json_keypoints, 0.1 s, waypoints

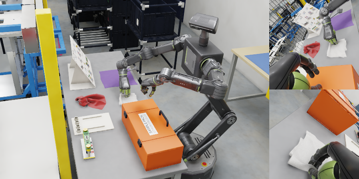R 539 -55 20, 1 0 -100, 1 100 0, 0, tips 16 42 122, 23 58 125, 6 56 124, -10 42 57, -22 41 51. L 482 263 239, 5 -7 -100, -58 81 -9, 21, tips 15 -29 125, 23 -65 126, 6 -65 125, -10 -40 66, -22 -39 59. Base. Camera 965 1687 1257, -22 -80 -55, -97 25 3
{"right": {"points": [537.7, -54.5, 140.0, 538.5, -64.6, 20.1, 538.6, -44.6, 20.0], "thumb": [15.7, 42.3, 122.5], "index": [23.3, 58.2, 124.6], "middle": [6.2, 56.3, 123.9], "ring": [-9.8, 41.6, 56.7], "little": [-21.7, 41.5, 51.4]}, "left": {"points": [475.9, 271.3, 358.2, 469.9, 279.6, 236.8, 493.7, 245.9, 240.4], "thumb": [15.2, -28.7, 124.7], "index": [23.4, -65.2, 125.7], "middle": [6.4, -65.1, 125.4], "ring": [-9.8, -40.4, 65.9], "little": [-21.7, -39.5, 59.5]}, "base": [0.0, 0.0, 0.000]}

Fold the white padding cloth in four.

{"right": {"points": [538.0, -54.5, 140.3, 538.9, -64.7, 20.3, 539.0, -44.7, 20.3], "thumb": [17.6, 57.3, 116.7], "index": [22.3, 50.2, 121.6], "middle": [5.8, 48.1, 120.4], "ring": [-10.6, 42.2, 56.3], "little": [-21.4, 41.7, 51.1]}, "left": {"points": [476.7, 270.0, 358.3, 470.0, 279.2, 237.0, 493.9, 245.5, 240.2], "thumb": [14.9, -28.2, 124.6], "middle": [5.9, -65.2, 125.4], "ring": [-9.8, -40.4, 66.0], "little": [-21.5, -39.5, 59.6]}, "base": [0.3, 0.2, 0.000]}
